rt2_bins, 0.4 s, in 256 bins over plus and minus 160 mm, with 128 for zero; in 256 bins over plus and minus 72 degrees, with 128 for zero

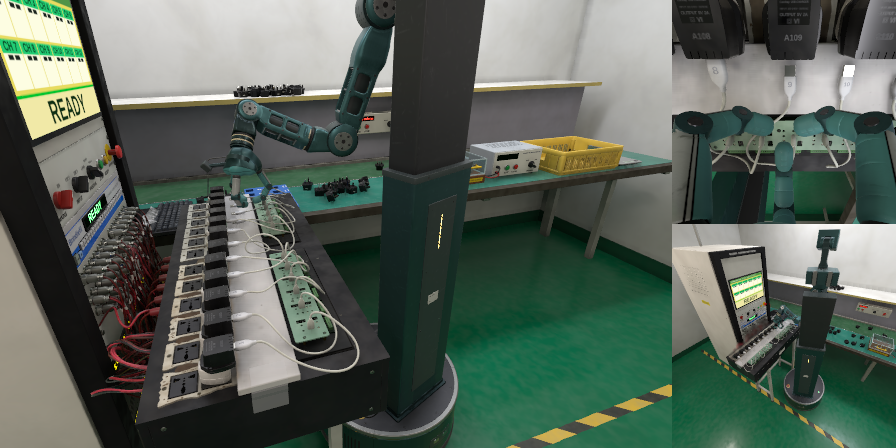R 198 368 185, -1 -2 -100, 63 -78 1, 23, tips 0 -20 137, 17 10 136, -17 10 136. Base. Camera -684 745 540, 72 -56 -41, -62 -79 -2

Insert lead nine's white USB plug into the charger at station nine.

0 131 124 128 130 127 128 216 128 128 128 128 128 128 128 128 128 128 128 128
